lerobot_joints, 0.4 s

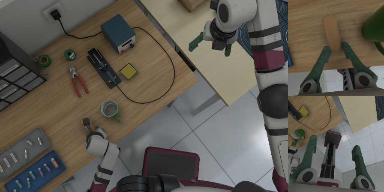R joints 106 1 16 -157 115 -153, 525 43 413, 0 0 -100, 0 -100 0, 100. L joints -34 33 131 10 -82 -118, 222 437 50, 24 29 -93, 77 -64 0, 34. Torso joints 810. Camera 185 207 1089, 23 3 -97, 14 -99 0
{"right_j1.pos": 106.1, "right_j2.pos": 1.2, "right_j3.pos": 16.3, "right_j4.pos": -156.8, "right_j5.pos": 115.1, "right_j6.pos": -153.3, "right_grip.pos": 100, "left_j1.pos": -33.9, "left_j2.pos": 32.6, "left_j3.pos": 130.7, "left_j4.pos": 10.3, "left_j5.pos": -82.0, "left_j6.pos": -117.8, "left_grip.pos": 34, "t1.pos": 810.0}

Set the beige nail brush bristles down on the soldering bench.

{"right_j1.pos": 106.0, "right_j2.pos": 1.2, "right_j3.pos": 16.4, "right_j4.pos": -156.8, "right_j5.pos": 115.1, "right_j6.pos": -153.2, "right_grip.pos": 100, "left_j1.pos": -33.8, "left_j2.pos": 31.2, "left_j3.pos": 130.1, "left_j4.pos": 9.1, "left_j5.pos": -81.5, "left_j6.pos": -118.7, "left_grip.pos": 27, "t1.pos": 810.0}
